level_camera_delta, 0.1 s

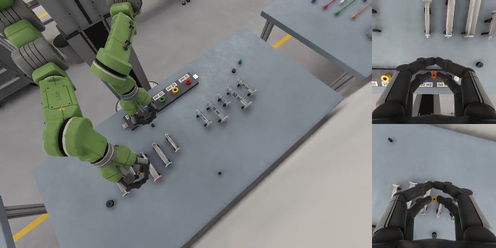R -180 537 43, 30 93 -23, -60 -1 -80, 0, tips 18 -8 142, 18 5 142, -18 12 146, -18 -12 146. L -189 566 257, 7 99 -10, -79 -1 -61, 0, tips 18 8 142, 18 -3 141, -18 -12 145, -18 12 145. Base. Camera 675, -7 93 37, 100 7 0

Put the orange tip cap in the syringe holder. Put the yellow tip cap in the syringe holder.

R495499499500500500500t500515492i500479487m500468481r500532481 L495499500500500500500t500486492i500519488m500530482r500470482 B499499500
